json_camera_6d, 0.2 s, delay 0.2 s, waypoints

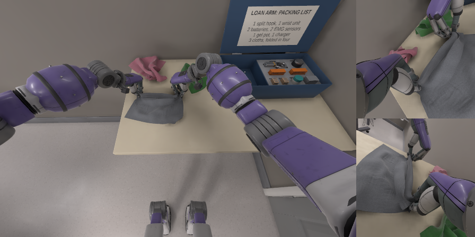R 3 -120 649, 0 50 87, -91 -37 21, 1, tips 16 35 125, 21 50 126, 6 51 126, -13 48 122. L -186 -120 649, 0 50 87, -47 76 -44, 0, tips 16 -38 125, 22 -50 126, 4 -48 125, -12 -47 122. Base. Head 0 60. Camera 1286, 0 -50 -87
{"right": {"position": [0.003, -0.120, 0.649], "rotation": [-0.425, 0.784, -0.453, -0.905, -0.370, 0.208], "gripper": 0.001, "thumb": [0.016, 0.035, 0.125], "index": [0.021, 0.050, 0.126], "middle": [0.006, 0.051, 0.126], "ring": [-0.013, 0.048, 0.122]}, "left": {"position": [-0.186, -0.120, 0.649], "rotation": [0.882, 0.407, -0.237, -0.471, 0.765, -0.440], "gripper": 0.000, "thumb": [0.016, -0.038, 0.125], "index": [0.022, -0.050, 0.126], "middle": [0.004, -0.048, 0.125], "ring": [-0.012, -0.047, 0.122]}, "base": [0.000, 0.000, 0.000], "head": [-0.001, 1.049]}

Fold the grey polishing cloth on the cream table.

{"right": {"position": [0.003, -0.120, 0.649], "rotation": [-0.425, 0.784, -0.453, -0.905, -0.370, 0.209], "gripper": 0.060, "thumb": [0.015, 0.008, 0.124], "index": [0.021, 0.082, 0.126], "middle": [0.004, 0.084, 0.126], "ring": [-0.013, 0.083, 0.122]}, "left": {"position": [-0.186, -0.120, 0.649], "rotation": [0.882, 0.407, -0.237, -0.471, 0.765, -0.440], "gripper": 0.061, "thumb": [0.015, -0.007, 0.124], "index": [0.021, -0.084, 0.126], "middle": [0.004, -0.082, 0.126], "ring": [-0.013, -0.080, 0.122]}, "base": [0.000, 0.000, 0.000], "head": [-0.001, 1.049]}
